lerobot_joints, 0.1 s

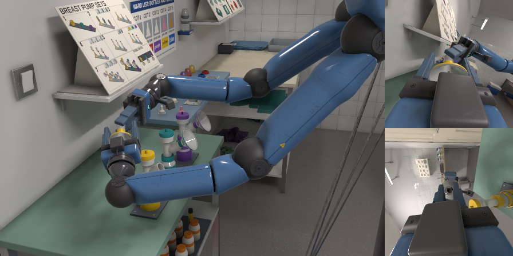R joints -23 50 49 68 -62 7, 687 236 1078, 15 95 -26, 15 -29 -95, 22. L joints 24 36 50 108 -90 -83, 680 251 1072, 41 -86 31, -91 -37 18, 67. Torso joints 671. Base. Camera 190 1126 1485, 28 -88 -39, -95 -30 -2
{"right_j1.pos": -22.7, "right_j2.pos": 49.6, "right_j3.pos": 48.6, "right_j4.pos": 67.8, "right_j5.pos": -62.2, "right_j6.pos": 7.1, "right_grip.pos": 24, "left_j1.pos": 24.0, "left_j2.pos": 36.1, "left_j3.pos": 49.6, "left_j4.pos": 108.0, "left_j5.pos": -90.1, "left_j6.pos": -83.3, "left_grip.pos": 71, "t1.pos": 671.2, "forward.pos": 0.0, "left.pos": 0.0, "turn_left.pos": 0.0}

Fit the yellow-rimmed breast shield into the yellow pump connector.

{"right_j1.pos": -22.7, "right_j2.pos": 49.6, "right_j3.pos": 48.6, "right_j4.pos": 68.1, "right_j5.pos": -62.2, "right_j6.pos": 7.1, "right_grip.pos": 39, "left_j1.pos": 24.0, "left_j2.pos": 36.1, "left_j3.pos": 49.6, "left_j4.pos": 108.1, "left_j5.pos": -89.9, "left_j6.pos": -83.3, "left_grip.pos": 66, "t1.pos": 671.2, "forward.pos": 0.2, "left.pos": 0.0, "turn_left.pos": 0.0}
